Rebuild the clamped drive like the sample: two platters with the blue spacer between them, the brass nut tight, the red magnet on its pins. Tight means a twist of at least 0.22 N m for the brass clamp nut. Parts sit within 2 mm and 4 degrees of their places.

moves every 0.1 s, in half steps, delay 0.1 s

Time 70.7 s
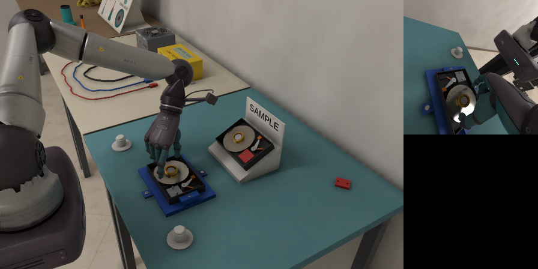C535 R478650432500600500463500407056t517500623i514598624m506544574r490540566l479539560e404566447

Rt499492499i501505499
hold
hold
R501498498500456500500t499506501i500495501
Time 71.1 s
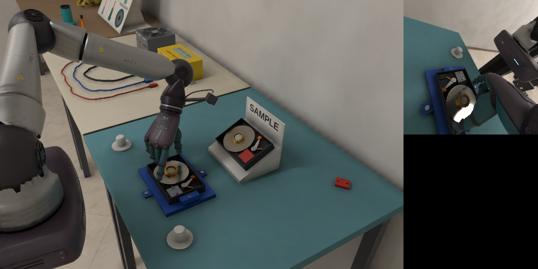C535 R478650432500600500463500407071t516488623i515605624m506544574r490540566l479539560e404566447

R501498498500412500500t500518502i500482502e418494479
R498498499500374500500
R498498499499358497500t500514500i500486500
R499498497499352497500t500512500i500489500
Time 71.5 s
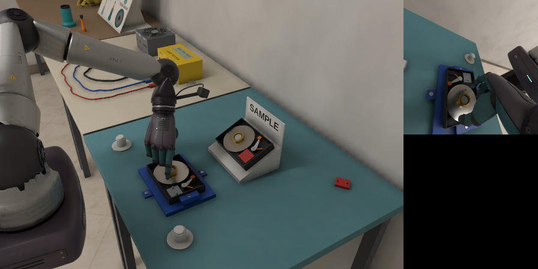C535 R478650432500600501505501400047t516504625i515589626m506544574r490540566l479539560e396565445

R501498498499350497500t500513500i500488500
R501498498498350499500t500508500i500494500m500500499r500500499l500500499
R501498498498350499500t500503500i500497500m499500500r500500499l500500499
R499498497499350497500t500502500i500498500m499500500r499500500l501500500
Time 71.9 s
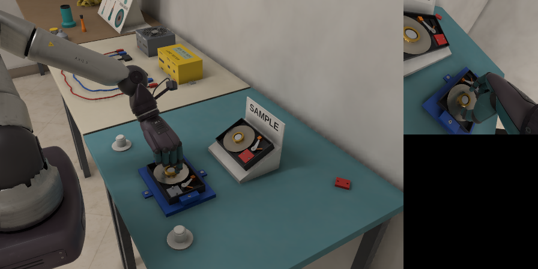C535 R479650432499600500574501433029t515516625i515577625m506544574r490540566l479539559e382556436

R499500496499352497500t500503499i500494499m500499500r500500501l501500500
R499500496499360497500t500513498i501484498m501500497r500500498l500500498
R501498498501372498500t500504500i500496500m501500500r501500500l499500500
R499496502503380499500t500498501i500504501l500500501
